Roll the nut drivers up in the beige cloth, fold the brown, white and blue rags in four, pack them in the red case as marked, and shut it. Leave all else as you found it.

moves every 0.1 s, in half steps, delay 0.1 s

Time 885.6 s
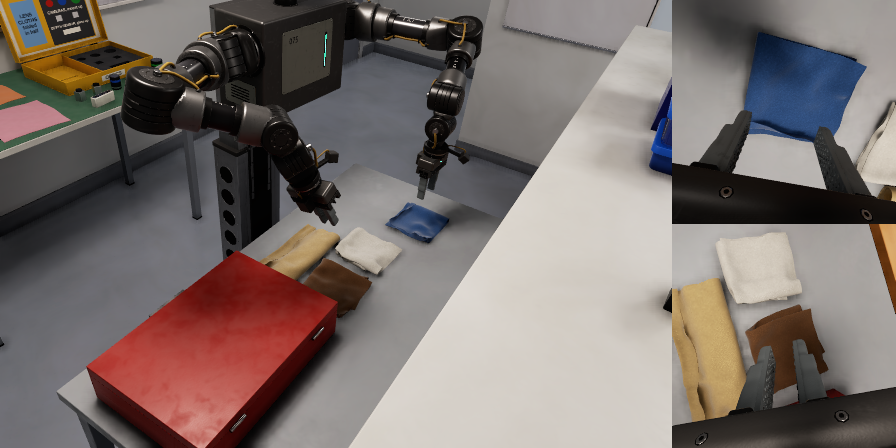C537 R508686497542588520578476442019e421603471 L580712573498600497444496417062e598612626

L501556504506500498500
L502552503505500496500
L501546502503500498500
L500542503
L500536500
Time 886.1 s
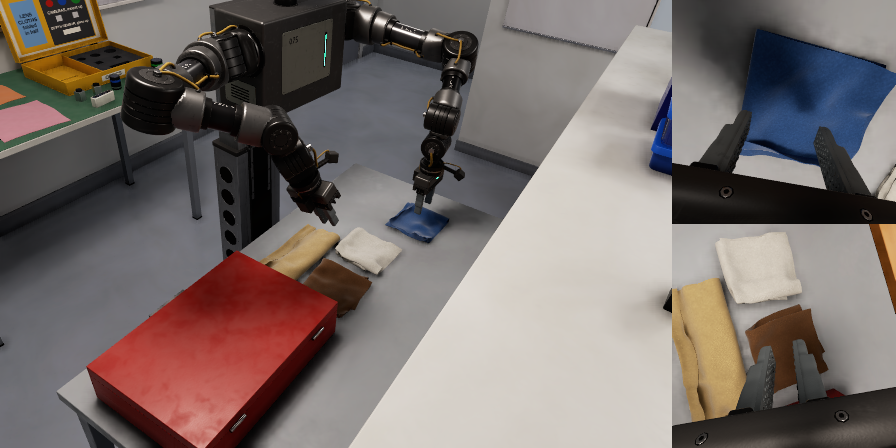C537 R507686497542588520578476442019e421603471 L580726573500600500444500417062e596621621

L500532500
L500528500
L498524501e495510494
L498518501
L500508500
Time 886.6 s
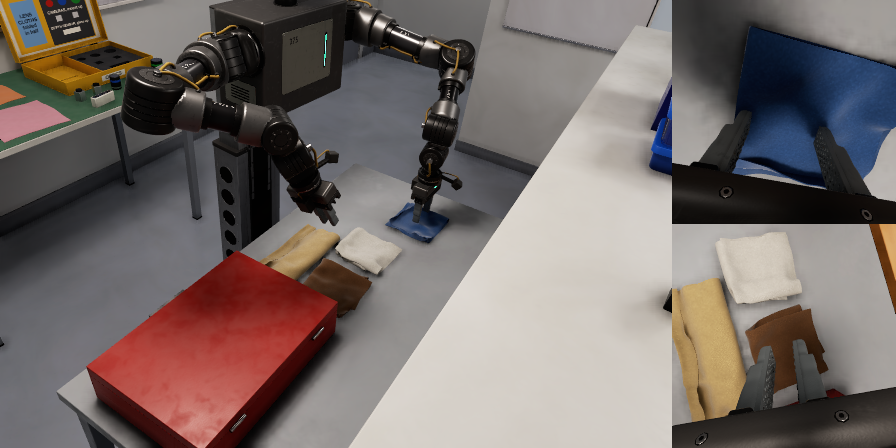C537 R508686497542588520578476442019e421603471 L580733573500600500444500417062e595627620

hold
hold
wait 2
L500502500
L500504500
L500506500
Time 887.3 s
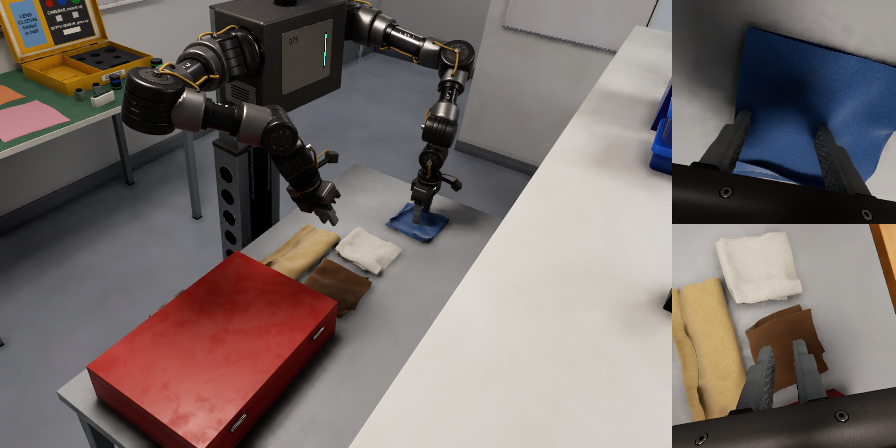C537 R507686497542588520578476442019e421603471 L580734573500600500444500417062e594627620

L500508500
L500508500
L498508501
hold
hold
L500506500500500500493
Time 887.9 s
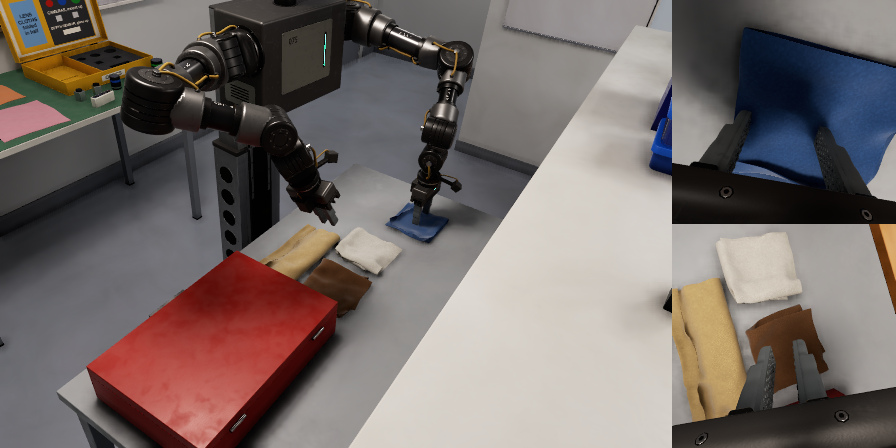C537 R507686497542588520578476442019e421603471 L580735573500600501444501417062e594628619

hold
L500508500498500501500
hold
hold
hold
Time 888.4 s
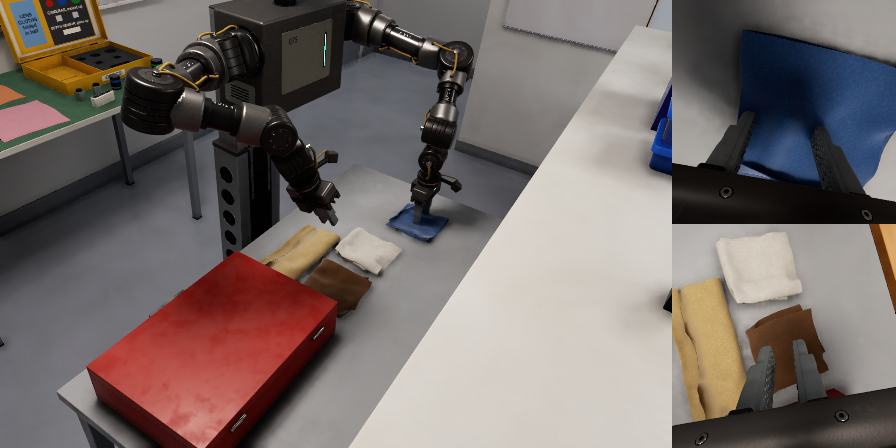C537 R507686497542588520578476442019e421603471 L580735573501600501444501417055e594628619

L498506501498500501494
hold
L497508500
hold
L497508500498500501494
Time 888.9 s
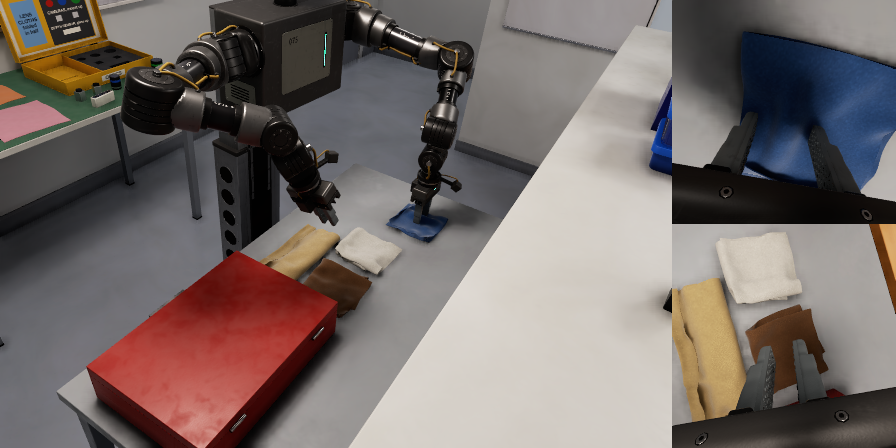C537 R507686497542588520578476442019e421603471 L580735573501600501444501417050e594628619

hold
L500506500
hold
L499508498500500503494
hold
hold
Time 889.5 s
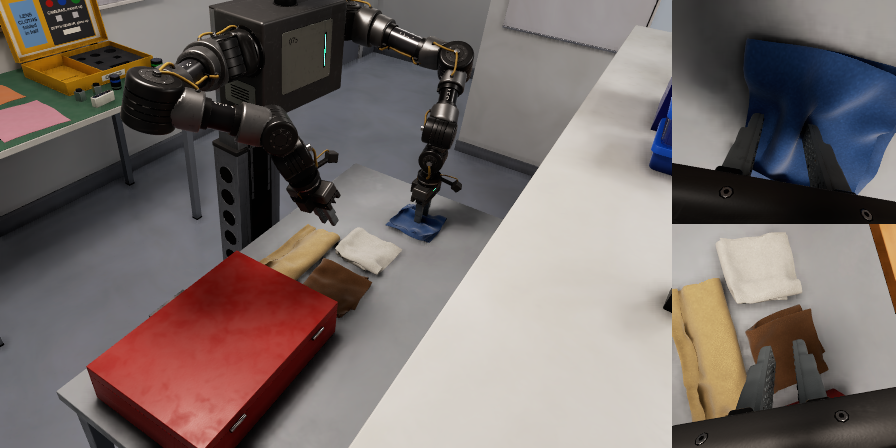C537 R507686497542588520578476442019e421603471 L580735573500600501444501417039e594628619

hold
L497506500498500501494
hold
L498508501
hold
L497508500498500501493
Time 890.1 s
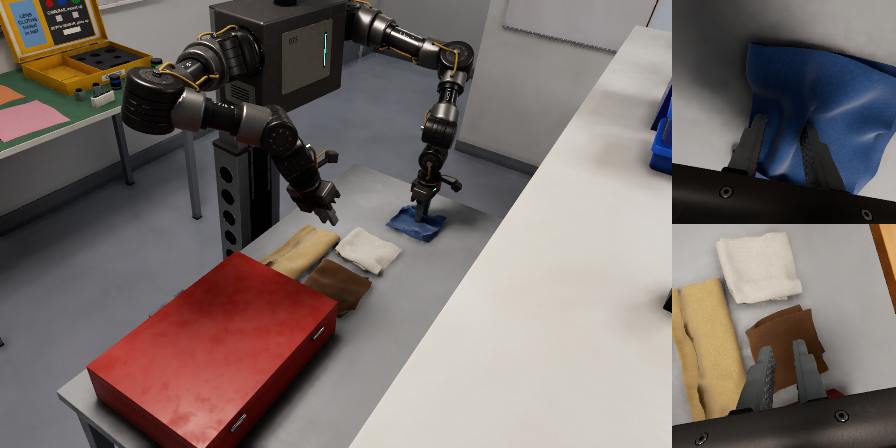C537 R507686497542588520578476442019e421603471 L580735573500600501445501417033e594628619

hold
hold
hold
L498506501500500500494
hold
L499508498
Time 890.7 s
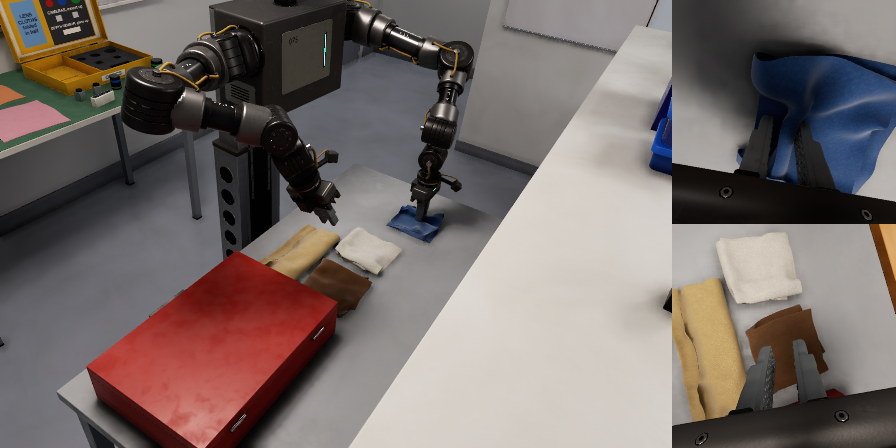C537 R507686497542588520578476442019e421603471 L580735573501600501445501417022e594628619

hold
L497508500498500501494
hold
hold
hold
L500508500500500503493
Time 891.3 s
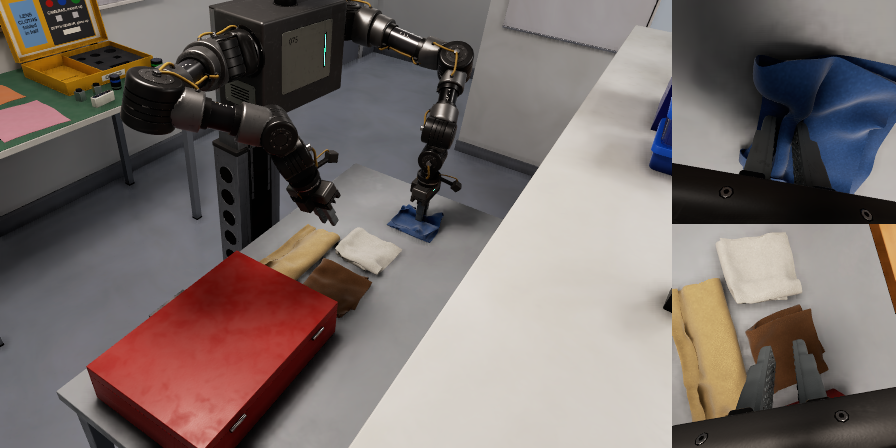C537 R507686497542588520578476442019e421603471 L580735573501600501445501417017e594628619

hold
hold
hold
L498506501500500500493
L498508501500500500493
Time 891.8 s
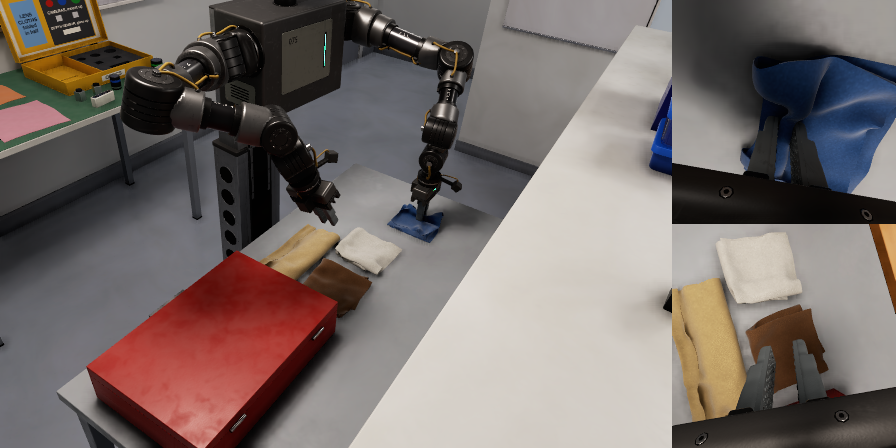C537 R507686497542588520578476442019e421603471 L580735573500600501445501417013e594628619

L498508501500502500496
hold
L500508500498500501494
hold
hold
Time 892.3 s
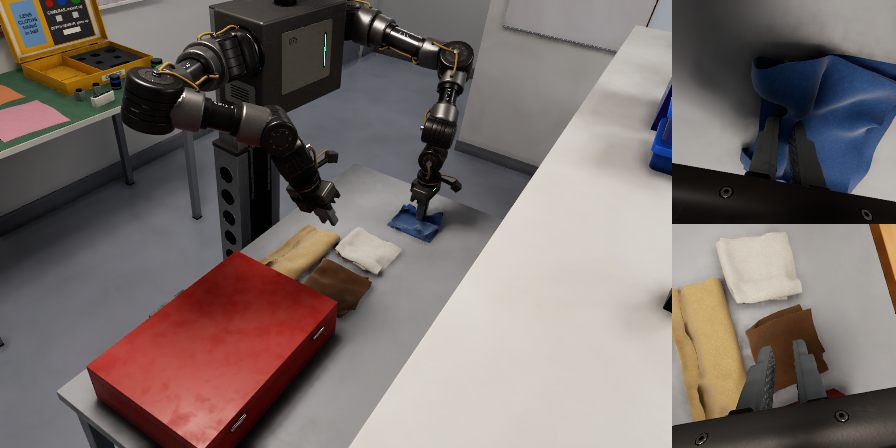C537 R507686497542588520578476442019e421603471 L580735573500600501444501417012e594628619

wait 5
L500502500
L498500501
L498498501
L498494501
L499488498
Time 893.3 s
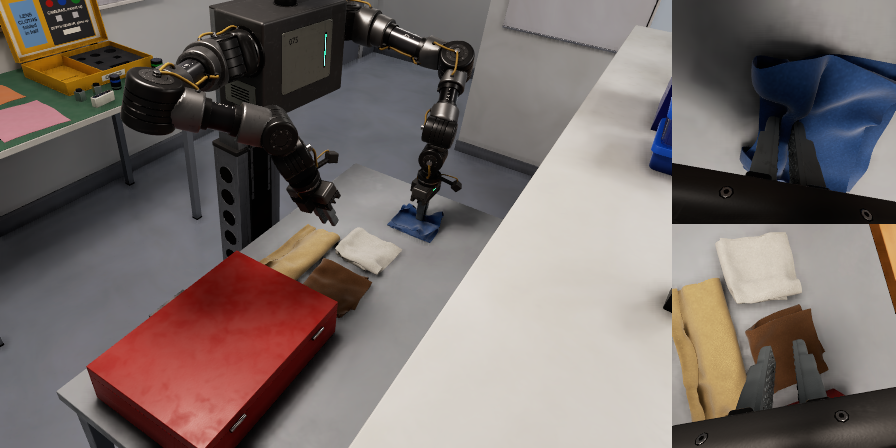C537 R508686497542588520578476442019e421603471 L580734573500600500444500417011e594628620

L499484498
L499482498
L498482497
L498482497
L498482497
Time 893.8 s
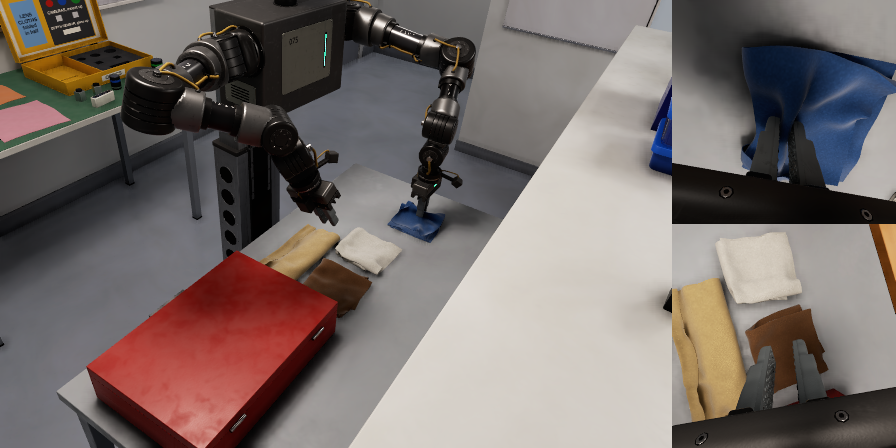C537 R508686497542588520578476442019e421603471 L580730573500600500444500417010e595625620

L498484497
L498488497
hold
L500498500
L500498500
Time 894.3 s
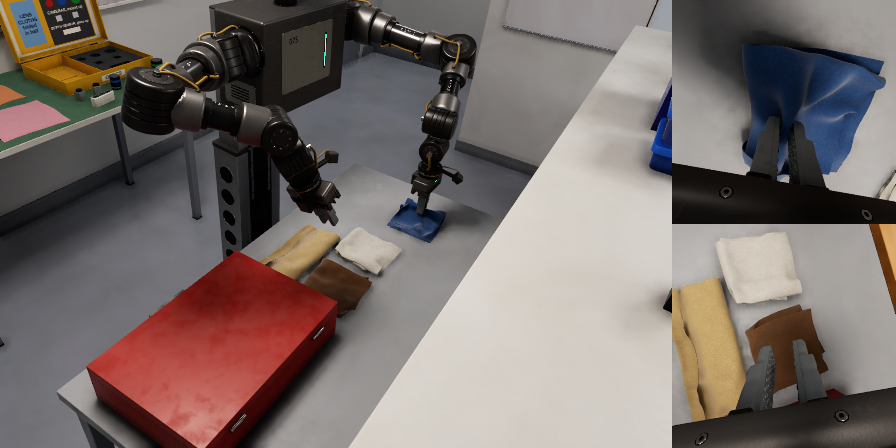C537 R507686497542588520578476442019e421603471 L579727572500600500444500417010e595623620

hold
hold
hold
L501508502
L502514503
L502520506
